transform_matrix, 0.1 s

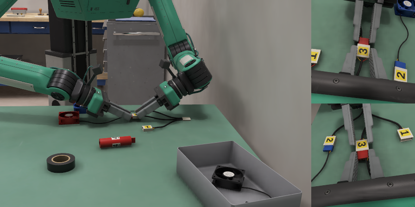R 403 -204 18, 55 69 -47, 78 -62 0, 20. L 430 -171 23, -53 -64 -56, -76 64 -1, 23. Base. Camera 1173 -978 394, -62 73 -30, 76 65 2
right matrix: 0.294 0.785 0.546 0.403 0.372 -0.620 0.691 -0.204 0.880 0.000 -0.475 0.018; gripper: 0.020
left matrix: -0.368 -0.764 -0.529 0.430 -0.424 0.645 -0.636 -0.171 0.827 -0.009 -0.561 0.023; gripper: 0.023
base: 0.000 0.000 0.000

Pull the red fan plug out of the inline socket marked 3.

right matrix: 0.319 0.756 0.572 0.397 0.361 -0.654 0.664 -0.207 0.876 -0.005 -0.482 0.017; gripper: 0.000
left matrix: -0.372 -0.762 -0.530 0.435 -0.436 0.647 -0.626 -0.165 0.820 -0.002 -0.573 0.023; gripper: 0.000
